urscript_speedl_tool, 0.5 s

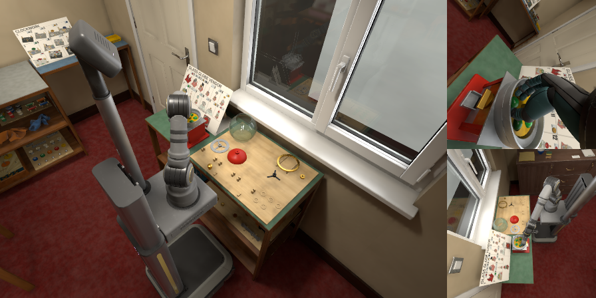R -220 957 1111, 23 97 10, -40 0 92, 25, tips 13 20 104, 21 57 105, 5 58 106. Base. Camera 1920, 0 74 68, 100 0 0

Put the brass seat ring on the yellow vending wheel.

speedl(in_tool([-0.015, -0.026, -0.069, 0.00, 0.01, 0.03]), a=5)
rq_move(149)
set_thumb([0.000, -0.010, 0.000])
set_index([-0.001, 0.013, 0.000])
set_middle([0.000, 0.011, 0.000])
set_base([0.000, 0.000, 0.000])
